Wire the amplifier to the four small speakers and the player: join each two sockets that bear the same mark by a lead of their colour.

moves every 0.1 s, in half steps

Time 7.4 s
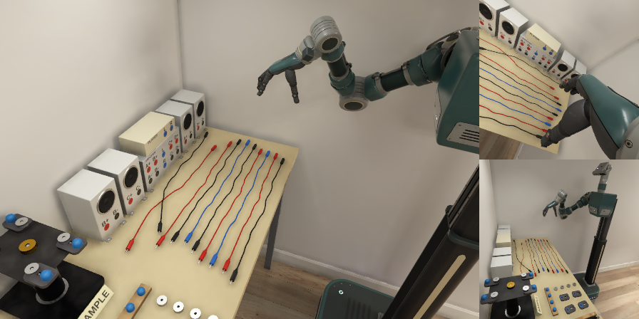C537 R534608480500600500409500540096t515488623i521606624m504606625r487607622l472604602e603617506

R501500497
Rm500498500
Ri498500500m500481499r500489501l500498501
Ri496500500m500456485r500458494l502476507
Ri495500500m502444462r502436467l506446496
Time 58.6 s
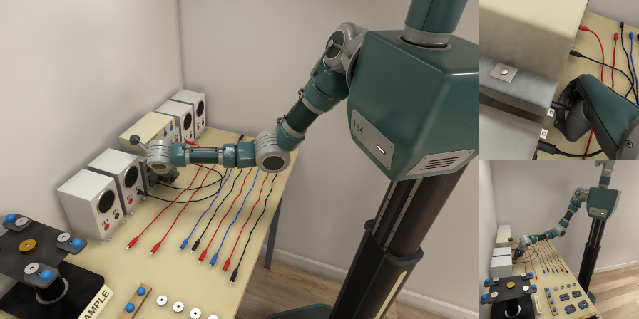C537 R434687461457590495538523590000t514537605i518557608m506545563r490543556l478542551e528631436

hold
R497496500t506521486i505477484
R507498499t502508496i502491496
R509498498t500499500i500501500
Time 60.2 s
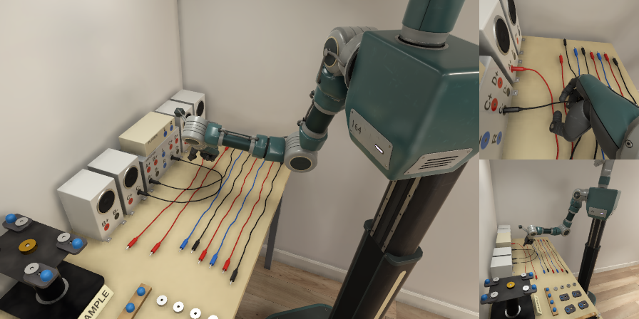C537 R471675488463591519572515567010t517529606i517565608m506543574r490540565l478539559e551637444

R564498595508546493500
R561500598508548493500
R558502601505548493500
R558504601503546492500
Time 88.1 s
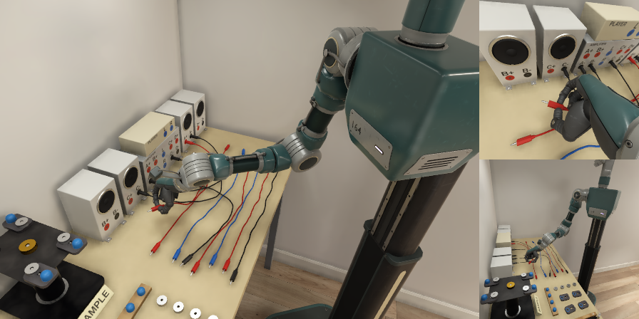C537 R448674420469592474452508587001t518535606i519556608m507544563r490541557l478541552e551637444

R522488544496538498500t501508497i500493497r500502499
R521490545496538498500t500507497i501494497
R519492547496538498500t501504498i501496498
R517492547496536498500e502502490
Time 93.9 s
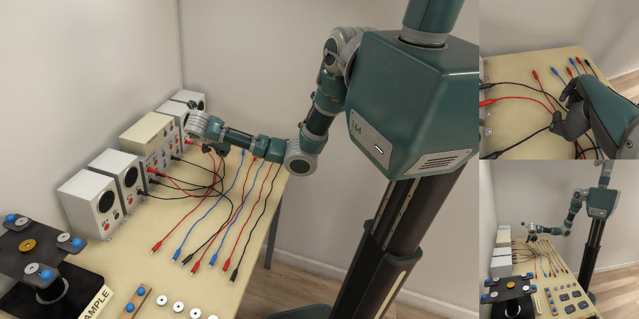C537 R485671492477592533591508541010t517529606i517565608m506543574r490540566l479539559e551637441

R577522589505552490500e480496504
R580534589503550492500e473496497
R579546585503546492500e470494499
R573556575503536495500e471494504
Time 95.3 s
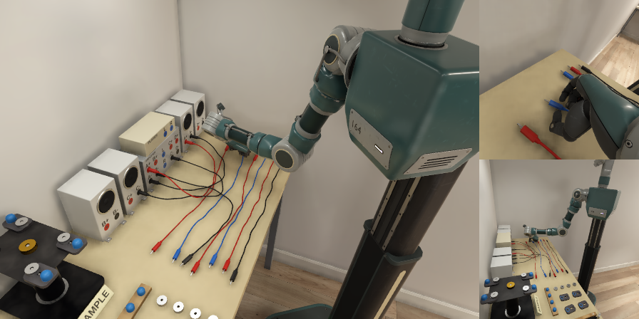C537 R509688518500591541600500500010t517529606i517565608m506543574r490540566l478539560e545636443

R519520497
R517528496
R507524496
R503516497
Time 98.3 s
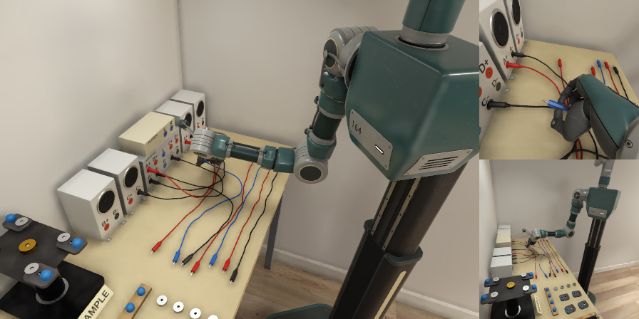C537 R473679483465591521559504580002t518534606i518558607m506544564r490542557l478542552e557639437

R427518476497464500500t501505498e469490537
R419520483497466503500t501506497i501494497l500500499e459490523
R423522493498472501500t501507497i501493496
R433522502498480501500t501508496i501492496
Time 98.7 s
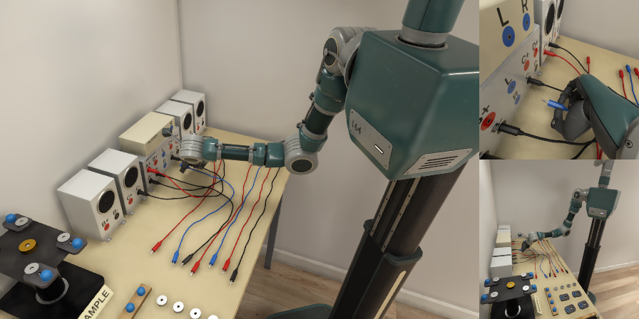C537 R457684479461591511539506592002t518535605i518557607m506545563r490543556l478542551e549637442

R453516509498490501500
R471510506t502509496i502492496
R487502503t501508497i501493497
Rt501505499i501495498m500500499
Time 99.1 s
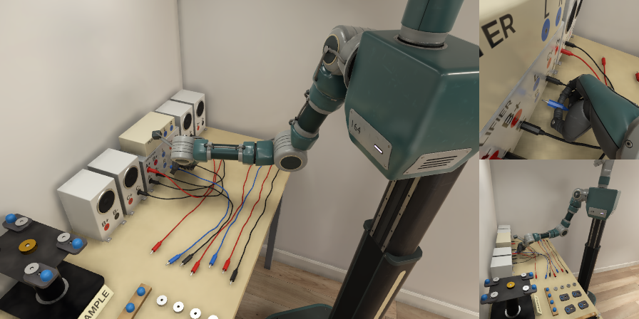C537 R449687481460591509535506593001t518535605i519557607m506545563r490543556l478542551e543635443

Rt500503499i500496498
Rt501504499m500499500
Rt501504498m500500501l501500501
hold
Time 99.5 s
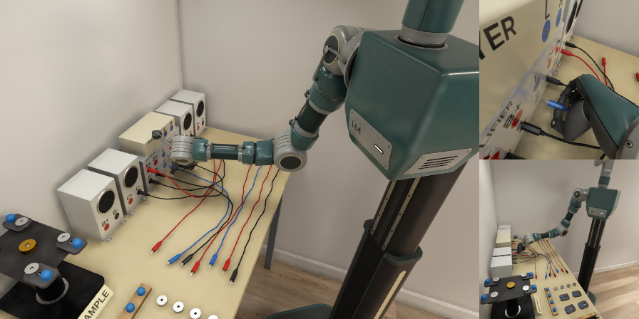C537 R449686481460591509535506593002t518534606i518557608m506545563r490543556l478542551e543635443

R497498500500504500500
R493500501502506499500
R489500502
R491500502500502500500
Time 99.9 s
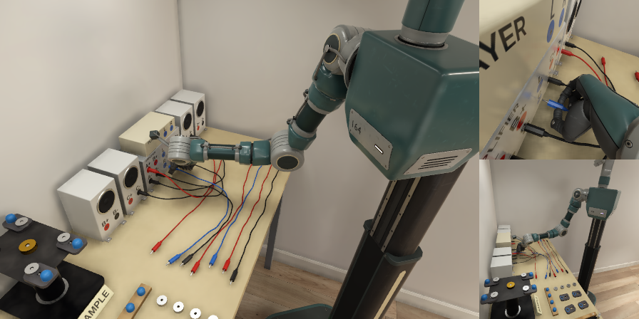C537 R448687481461592510537506593002t518534606i518557608m506545563r490543556l478542551e540635442

R494496502
R497498503
hold
hold
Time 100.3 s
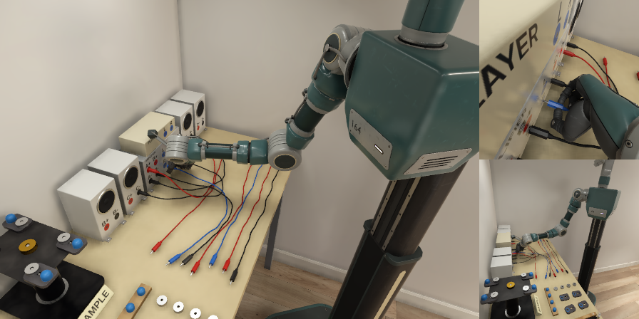C537 R446687482461591510538506592002t518534606i518557608m506545563r490543556l478542551e539634443

hold
R496498501t501508496i501493496m500499501r500500501
R490496504t502513494i503489494
R487496503t502516492i503486492
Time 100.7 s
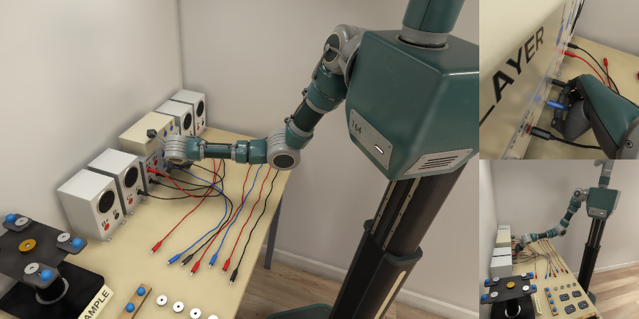C537 R445687483461592510538506592001t518535606i522558608m506544564r490543557l478542552e538634443

R484496503500500500500t503518490i503483489m500501499r500500499
R483494502t504520488i500479484
R483494502t506522485i504478482l500500499
R481494503t507525483i506476481r500501499
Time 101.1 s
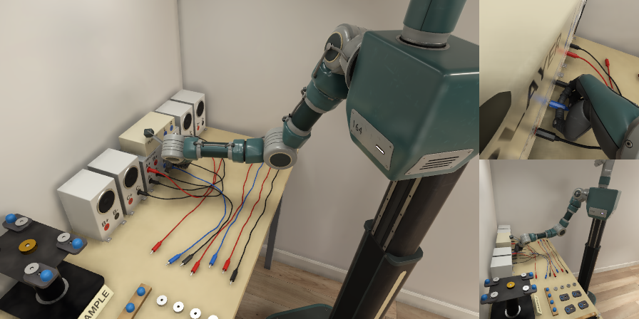C537 R444687483462592510538506592000t515536605i518557608m506545563r490543556l478542551e535633443

R478494506t508527480i507474478
hold
Rt508526481
R487492503t507526481
hold
R489492502t505520487i505478485
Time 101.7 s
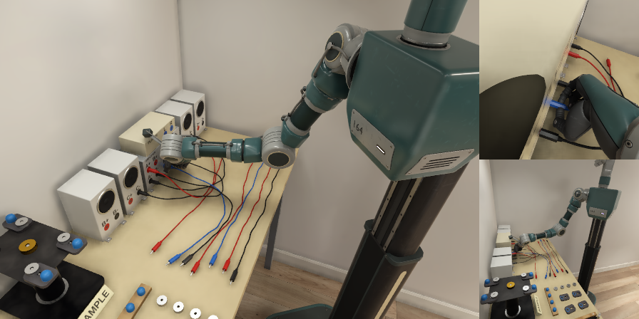C537 R443687483462592510538506592000t515537605i518558608m506545563r490543556l478542551e533632443

R498494501t502507496i502491496
R507496499t500499500i500500501
R510498499t500499500i500501500
R509498498t500499500i499502500
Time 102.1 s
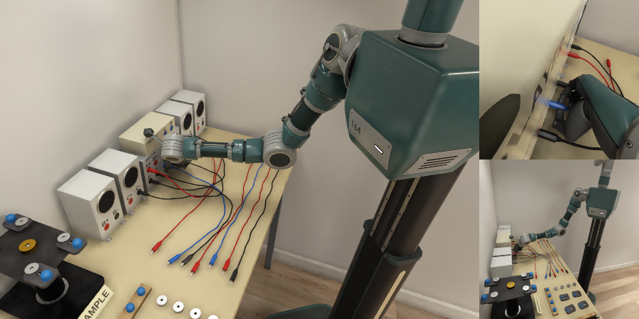C537 R443686483461591510538506592002t515535606i518559609m506545563r490543556l478542551e535633443

R510490496t500498500i499502499
R517482496t500494500i499506499m500499502r500499501l500499501
R539474496500506500500t501494500m500499505r500500503
R564474498500514500500t502496500m500498507r500499505l501498505e545512503
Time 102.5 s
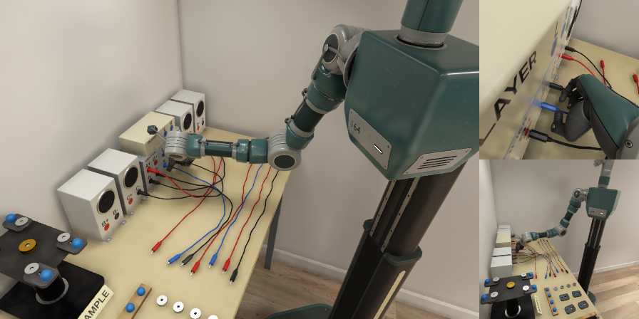C537 R448683483461592511541506591010t515529606i518565608m506544566r490543558l478541552e539634443

R586472508502530499500i500501500m500499507r500497505l501499504e547512499
R596472522503544497500m500500506r500498506l501498504e539510493
R589478539504552499500t501501501r500500503l501498503e519506491
R577486552504556499500r500501503e502502496
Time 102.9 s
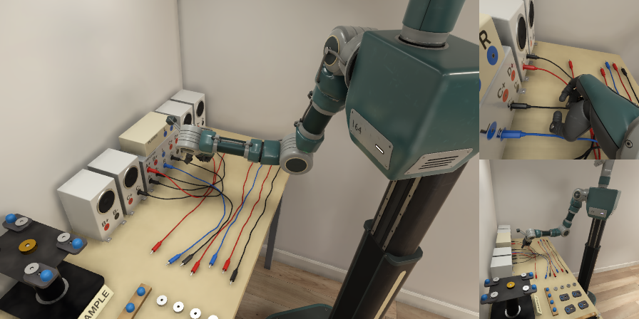C537 R467678489467591524566504575010t517529606i518565608m506544573r490541564l479538557e547636442

R566494564503558497500m500500501r500500502l500500502
R557498569502558496500
R551502575503558497500
R548506577503558497500r500499501l500501501
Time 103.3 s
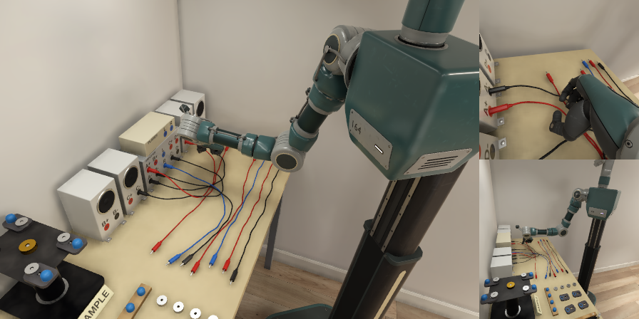C537 R479678504481591536591502542010t517530607i518565608m506543574r490541565l479538558e542635443

R551512577503556497500
R554518580500554497500
R554528575500546497500
R551534565502536499500
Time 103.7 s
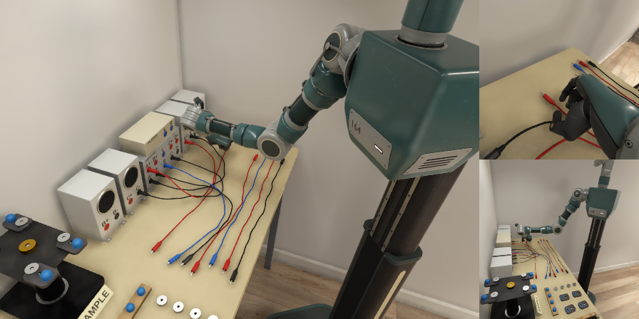C537 R490683520496592540600500508010t517530607i518565608m506543574r490540566l479539559e534630450

R540532543502520499500
R527522525
R514510509
hold
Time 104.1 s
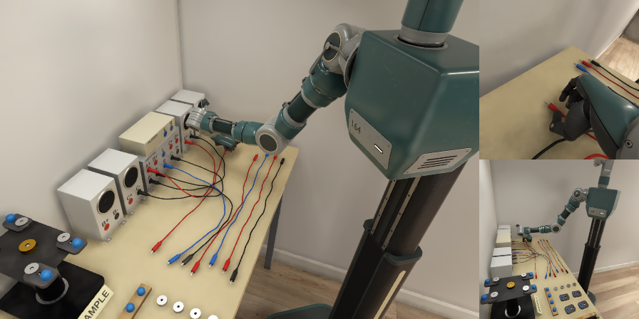C537 R494688525499591541600500502010t517530607i518565608m506543574r490540566l479539559e533629453

hold
R502498499
hold
R503506497
R502520496
R502530496
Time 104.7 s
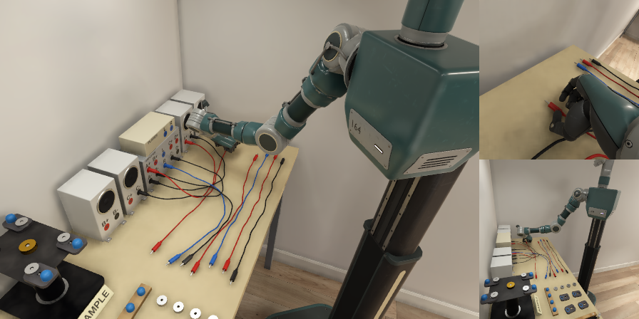C537 R494690525499591541600500502010t517530607i518565608m506543574r490540566l479539559e532628454

R502528496
R503520497
hold
Rt500499500
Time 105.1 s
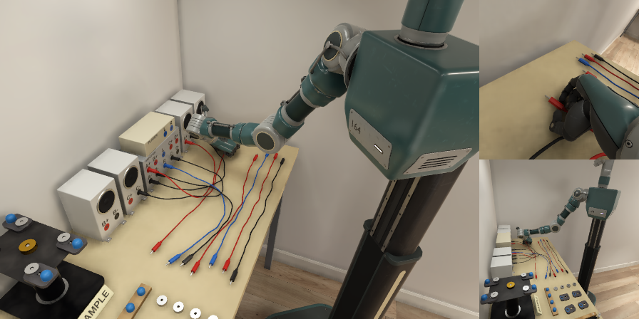C537 R494694525499591541600500502009t518530606i518565608m506543574r490540566l479539559e531628454

hold
hold
R503500500t500504500i501495500
R503502500
Ri500495500
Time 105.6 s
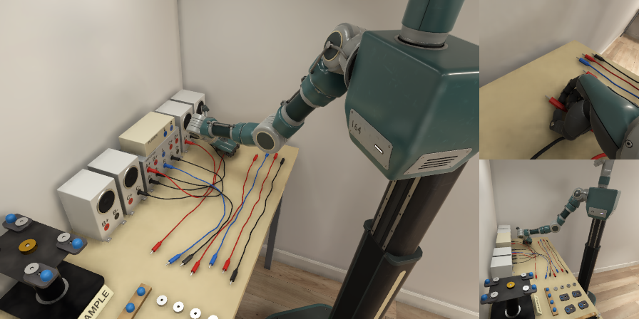C537 R494694525499591541600500502005t518533606i519561608m506543574r490540566l479539559e530627454

R503500500i500495500
Rt499502500
R502498499t500499499i500499499
R500490497t501503498i501496498m500500498r500500498l500500498
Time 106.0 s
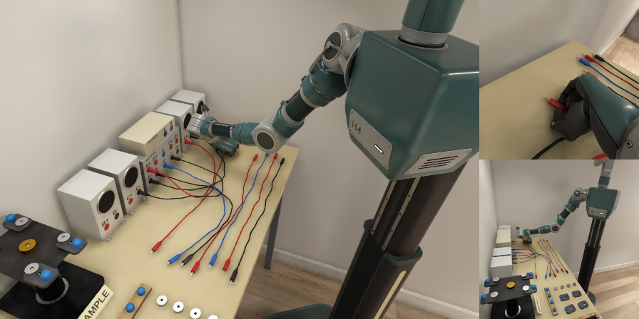C537 R494694525499591541600500502004t518533606i518559608m506543574r490540566l479539559e530627454

R500476494t501507497i501493496m500500497r500500497l501500497
R497454487500494503500t501504498i501496498m500500497
R495438476498488504500t500503499i500497499m500500497r500500497l501501497e536518487
R487434458500478506500m500500497r500500497
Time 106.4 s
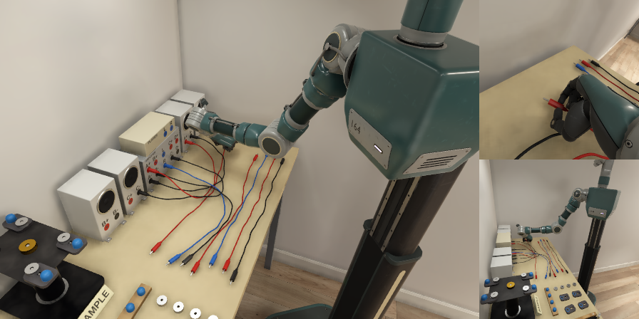C537 R493684522495592540600502508002t518534605i518558607m506544570r490540562l479540556e535630452

R480440443500472506500t500504499i501496499m500500497l500500498
R474454433499468508500t500505498i501495497m500500497r500500497l500500498
R474464433498466510500i501494497m500500497l500500498
R474474433497466508500t501506497i501493496m500500497r500500497l500501498
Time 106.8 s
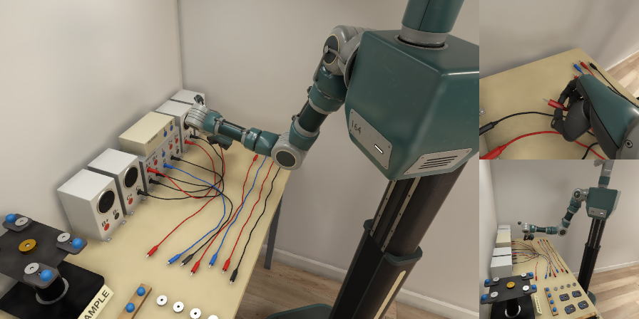C537 R486675509481591536595508531001t517535605i518557607m507544566r491540559l479540553e544635445

R475478434497464508500t501507497i501492496m500500497r500501498l500501498
R475484437497464508500t501504499i501495498e534510484
R475486437497464508500t501502500i501497499m500501498r499501499l500501499e532508488
R475490437495466507500t501502499r499501499e529506488
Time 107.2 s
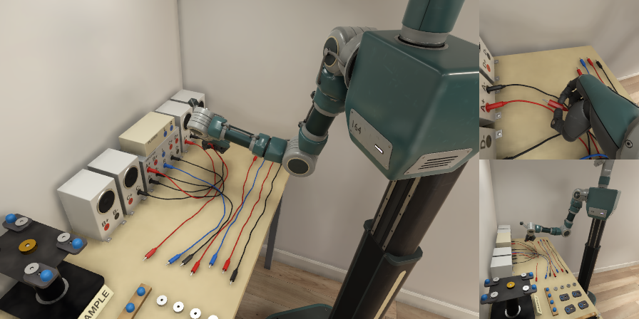C537 R480672495468591528584514553002t518534606i519557608m507544563r490541557l478541551e551637440

R475492437494466508500m500501500
R472492437494464508500i500497498r500502499
R470492438494464508500
R466494439492464507500
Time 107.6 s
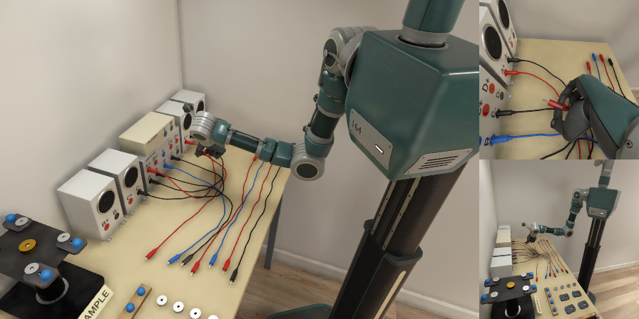C537 R473671482458590514567520571002t518534606i518558608m506545563r490542556l478542551e556638437

R462496441492466507500e506498516
R453496443492466507500e498494534
R447500448493466504500i501496498e485494529
R434504454493466504500t501504498i501495497e468494515
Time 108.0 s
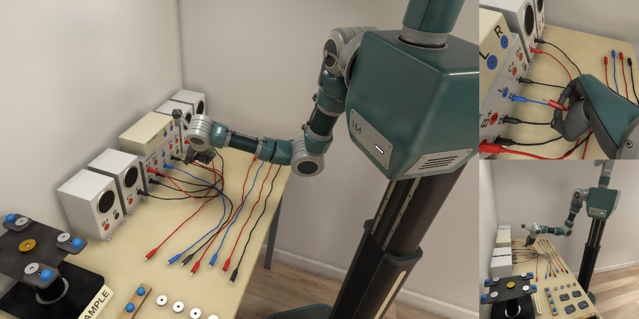C537 R463671471454589499547526584002t518534606i519558608m507545563r490543556l478542551e555638441

R425508465493470504500t501503499i501496498m500500499e454492508
R425510480493478504500e447490509
R432512495495484504500t501504499i501495498
R451510505t501505498i501494497
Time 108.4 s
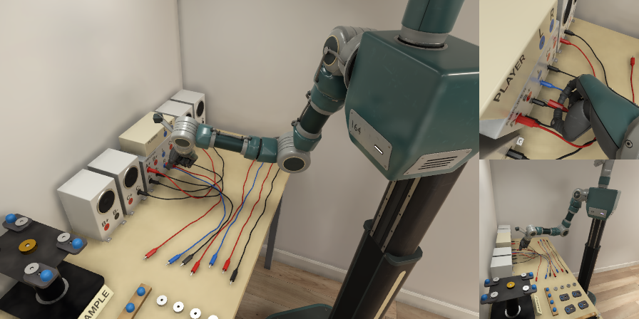C537 R447674467453587488534530589002t518534606i519557608m507545563r490543556l478542551e545636443

R471506506t501506497
R490502504500500500500
Rt500503499i500497498
hold
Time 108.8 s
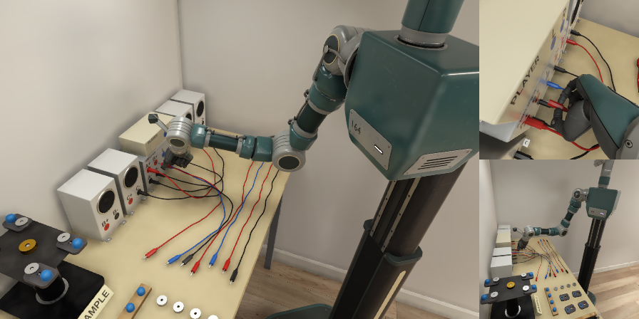C537 R445674468453587488533530589002t518534606i518557608m507545563r490543556l478542551e542635443

Rm500500501
hold
R502498499
R497498500
R490496501501498502500
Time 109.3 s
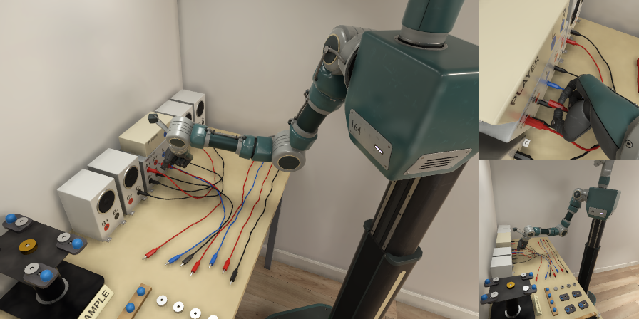C537 R444674468453587488533530589002t518534606i518558607m507545563r490543556l478542551e542635443

R489496502
R491498502
R493498501
R496498501
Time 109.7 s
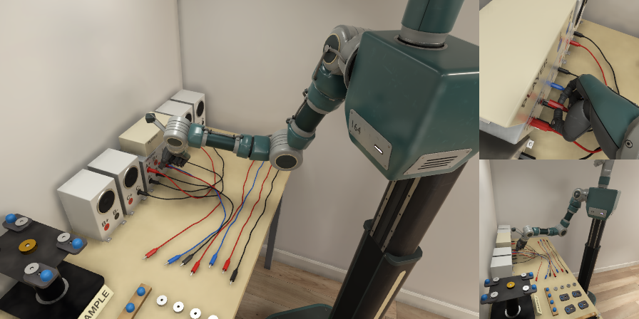C537 R442674469453587488532530590002t518534606i518558607m507545563r490543556l478542551e540634443

hold
hold
R502498499500502500500
R496498501500504500500t501506497i501493496m500500501r500500501l500500501
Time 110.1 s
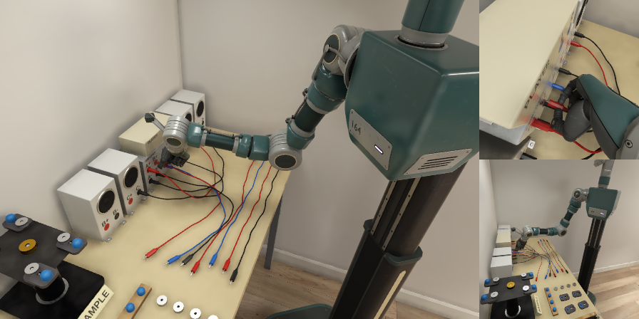C537 R441674469453587488533530590002t517534606i518558607m507545563r490543556l478542551e539634443

R490498504499506498500t502511495i502489494
R488498505499506498500t503514493i503486492
R485496505t503517491i503484490m500500499r500500499l500500499
R485498505500502500500t504519489i504482487
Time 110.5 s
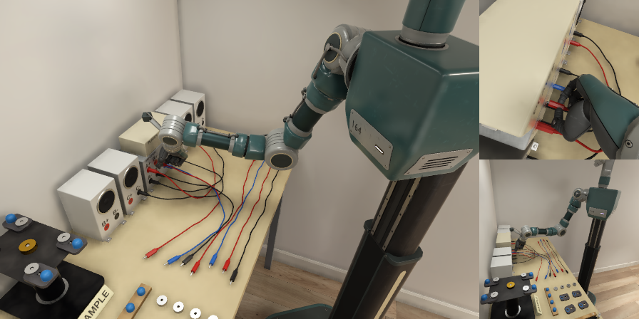C537 R440674470453588489536530588001t517535605i519557607m507545564r490542557l478542552e536633442

R483496504t505522487i505479485r500501499
R480494504t506524484i505477482
R478496506t506526482i506475480
hold
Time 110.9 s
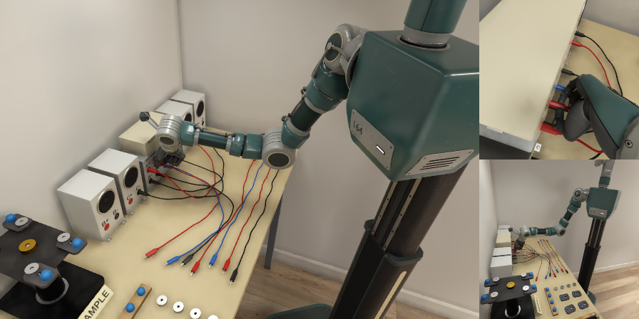C537 R438674470453588489537530588000t516536605i518558607m507545563r490543556l478542551e534633442

Rt506525482
hold
hold
R495496504t503514492i503485491
R504498502t500499500i500499500
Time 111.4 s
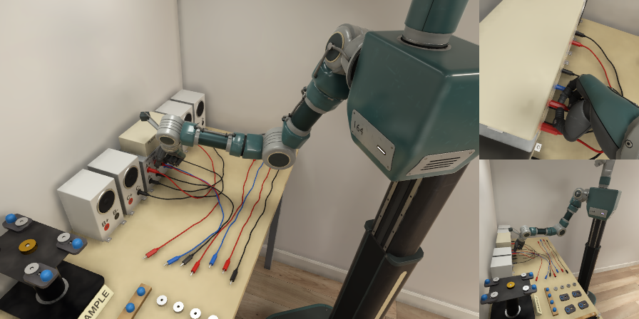C537 R438674470453587489537531588000t516536605i519558608m507545563r490543556l478542551e534633442

R507498499i500501500
R507496499t500499500i499502500
R510492499t500498500i500502500
R516484497t500497501i500502500
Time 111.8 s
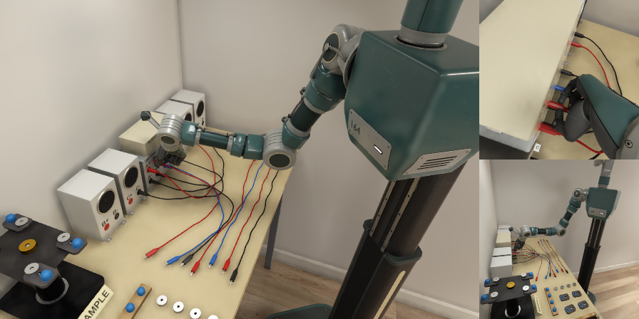C537 R439673471453588490537530588004t515534605i518560608m507545563r490543556l478542551e535633442

R534476481502494499500t501494501i500505500m500499504r500498503l500499503
R551476458503488500500t501496501i499504500m500499507r500499503e549514502
R561478426506474498500m500498507r500498507l501498506e564516500
R555478405509462498500t501500500m500500506e564514500
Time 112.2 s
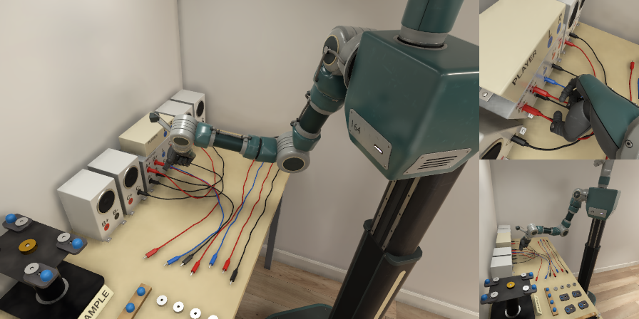C537 R449669460455588486525527593009t516529606i518564608m507543570r490541561l478540556e545636442

R539484392511452498500t501500500m500500504r500500504l500500503e551508501
R522492391513448499500m500501503r500500502l500500502e535504501
R505498395513446499500r500500502l500500502e520502504
R494502399514446501500e507500508
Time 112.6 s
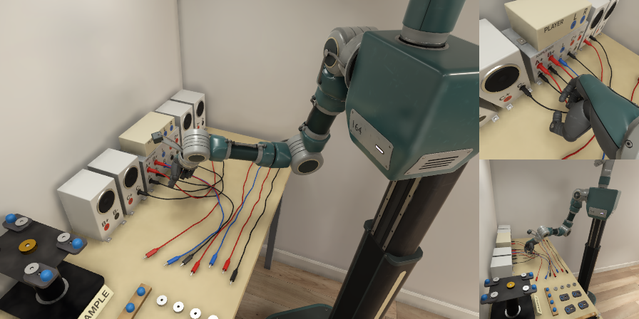C537 R452667438462590480490518598010t517530606i517564608m507544573r490541565l478539559e553637442

R490504400513444502500r500499501e498498510
R487508400512444505500r500499501e494496508
R486514401511444506500e490496506
R487524400511446506500e488498505
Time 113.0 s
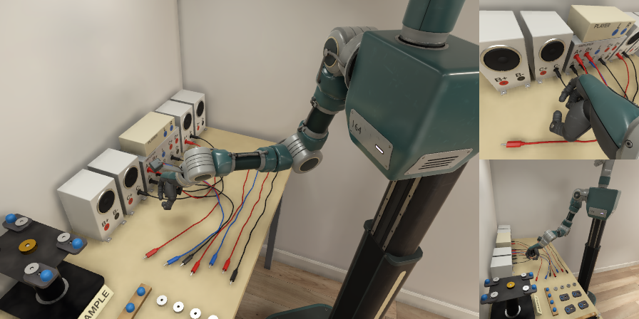C537 R449670418469592475453508588010t517530606i517564608m507544574r490540566l478539559e552637443

R489538399509448508500m500500501e486498499
R490550400508452509500e485500495
R493562413507460508500
R497566429505470506500
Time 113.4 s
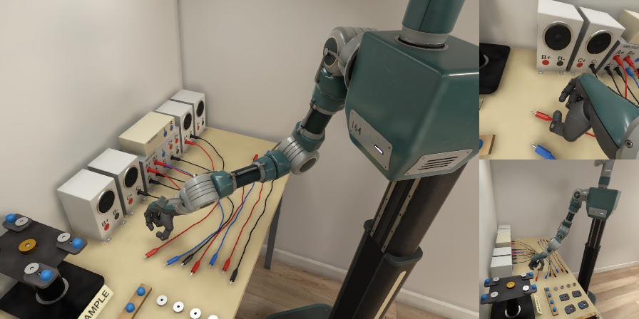C537 R447681399473592472427500569010t517530606i517564608m507544574r490540566l478539559e549637442

R501554452501484504500
R503536473500494503500
R504518489
hold
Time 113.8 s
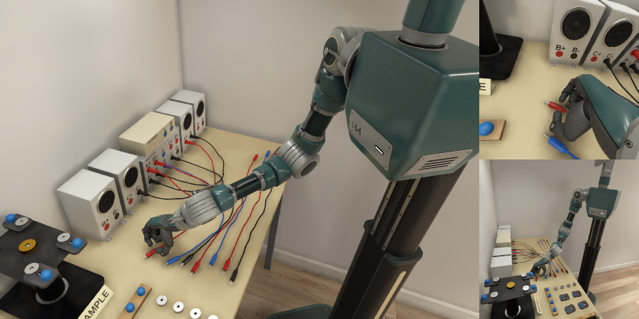C537 R447688394473592471424499565010t517530606i517564608m507544574r490540566l478539559e548637438

hold
hold
R497514505500508500500
R494528508500514500500
R495532504
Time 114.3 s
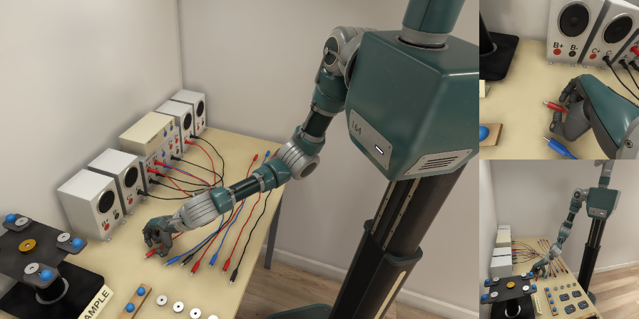C537 R446691395472592472427499569010t517530606i517564608m507544574r490540566l478539559e548638436

R500524500500504500500
R501514502
hold
hold
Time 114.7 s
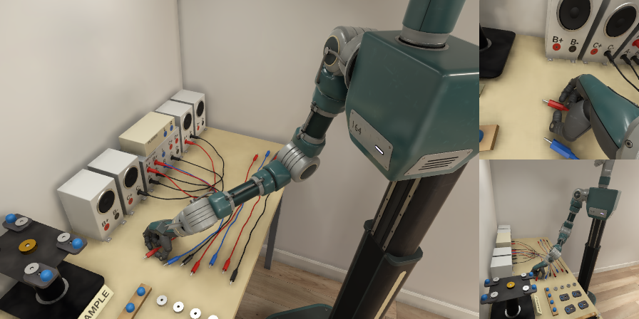C537 R446694395472592472429499570010t517530606i518564608m507544574r490540566l478539559e548638435

R502502499t500503500i500497500
R500502497t500505500i501495500
hold
Ri501495500
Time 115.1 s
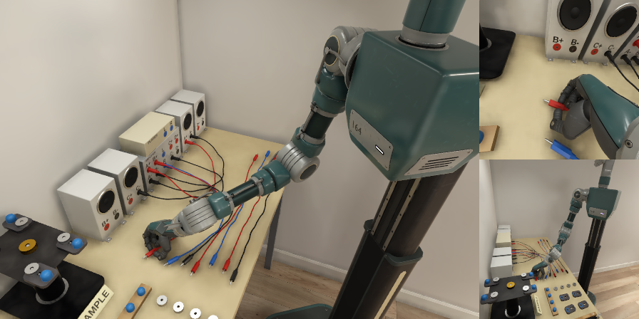C537 R445694395472592472429499570003t518534606i518560608m507544574r490540566l478539559e547638435

Ri501495500
R503498500t500498500i500499499
R503492500502502499500t500502498i500496497m500500498r500500498l501500499
R502482499499504498500t501506496i501494496m500500497r500500497l501500497e494498505
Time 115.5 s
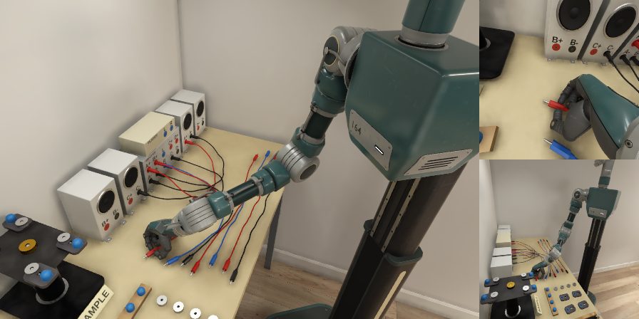C537 R446694395472592473429499571003t518533606i519558607m507544573r490540565l479539559e547638435

R500472497497512497500t500504498i500497499e485496507
R501466502495520494500m500500497r500500497e477494507
R498464501491528492500i500497499m500500497r500500497l500500498e473492502
R496464501488532492500m500500497l500500498e470492496
